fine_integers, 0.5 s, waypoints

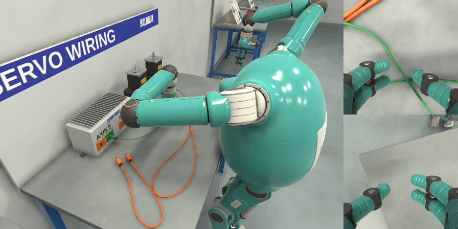R 266 -467 196, 1 1 -100, 0 100 1, 27, tips 0 -22 145, 12 21 147, -12 21 147. L 389 93 67, 2 -2 -100, 6 100 -1, 28, tips 0 23 145, 12 -22 146, -12 -22 146. Base. Camera -141 812 699, 48 -67 -57, -81 -58 0
26602,-46718,19581,-18,31340,102,2661,0,-2249,14536,1152,2122,14663,-1152,2122,14663,38898,9279,6731,895,31162,-232,2795,0,2313,14527,1152,-2182,14635,-1152,-2202,14649,0,0,0

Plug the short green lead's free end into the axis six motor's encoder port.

26659,-46719,19564,-19,31341,115,2645,0,-2244,14541,1151,2118,14687,-1151,2118,14687,38950,9272,6709,894,31184,-222,2761,0,2300,14524,1152,-2162,14628,-1152,-2256,14707,1652,-7943,1061
